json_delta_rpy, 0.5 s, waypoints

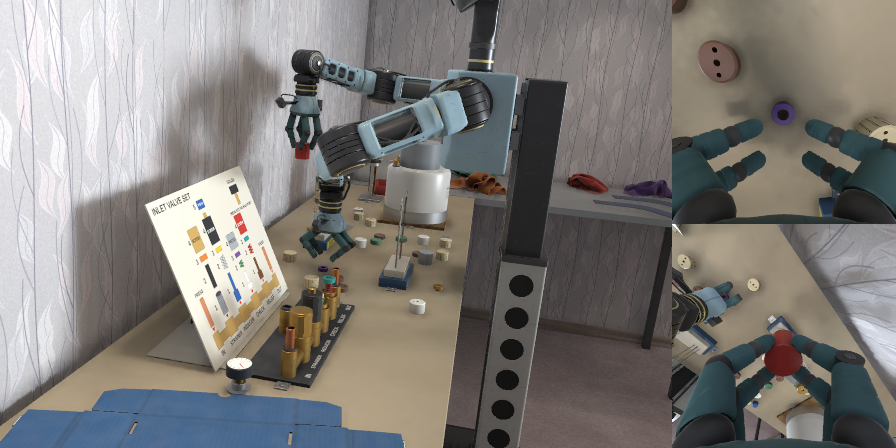R 508 -72 1100, 0 0 -100, 77 -64 0, 15, tips 19 -16 130, 19 15 130, -19 15 129, -19 -16 130. L 386 75 823, 1 0 -100, 99 -17 1, 36, tips 19 26 110, 19 -26 111, -19 -26 110, -19 26 110. Base. Camera 28 1658 1348, 20 -95 -25, -97 -23 7

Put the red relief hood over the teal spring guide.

{"right": {"position": {"x": -0.1, "y": 0.0, "z": 0.1}, "grip": 0.00, "thumb": {"thumb_x": -1.0, "thumb_y": 18.0, "thumb_z": -8.0}, "index": {"index_x": 2.0, "index_y": -32.0, "index_z": -20.0}, "middle": {"middle_x": 2.0, "middle_y": -32.0, "middle_z": -19.0}, "ring": {"ring_x": 2.0, "ring_y": 34.0, "ring_z": -22.0}}, "left": {"position": {"x": -1.0, "y": -0.9, "z": -31.0}, "rotation": {"roll": -0.1, "pitch": 0.5, "yaw": -0.5}, "thumb": {"thumb_x": 0.0, "thumb_y": 0.2, "thumb_z": -0.1}, "index": {"index_x": 0.0, "index_y": -0.1, "index_z": 0.3}, "middle": {"middle_x": 0.0, "middle_y": -0.3, "middle_z": 0.1}, "ring": {"ring_x": 0.0, "ring_y": 0.3, "ring_z": 0.1}}, "base": {"forward": -0.1, "left": 0.0, "turn_left": 0.0}}
